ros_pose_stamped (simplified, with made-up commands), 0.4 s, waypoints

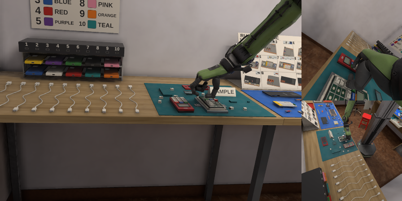R 244 -573 43, 18 -2 -98, 96 22 17, 12, tips 17 28 107, 18 66 108, 7 44 74, -10 40 66. Base. Camera 310 479 355, 11 -94 -31, -99 -14 7
pose: {position: {x: 0.2444, y: -0.5735, z: 0.0426}, orientation: {x: 0.622, y: 0.777, z: 0.049, w: 0.079}}
gripper: {position: 0.0122}
thumb: {thumb_x: 0.0171, thumb_y: 0.0279, thumb_z: 0.1066}
index: {index_x: 0.0176, index_y: 0.0665, index_z: 0.1076}
middle: {middle_x: 0.0066, middle_y: 0.0436, middle_z: 0.0744}
ring: {ring_x: -0.0100, ring_y: 0.0404, ring_z: 0.0658}
base: {forward: 0.0000, left: 0.0000, turn_left: 0.000}

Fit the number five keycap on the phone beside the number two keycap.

pose: {position: {x: 0.3066, y: -0.5778, z: 0.0422}, orientation: {x: 0.778, y: 0.623, z: 0.010, w: 0.076}}
gripper: {position: 0.0126}
thumb: {thumb_x: 0.0169, thumb_y: 0.0280, thumb_z: 0.1067}
index: {index_x: 0.0168, index_y: 0.0663, index_z: 0.1076}
middle: {middle_x: 0.0066, middle_y: 0.0437, middle_z: 0.0745}
ring: {ring_x: -0.0100, ring_y: 0.0405, ring_z: 0.0654}
base: {forward: -0.0002, left: 0.0000, turn_left: 0.000}
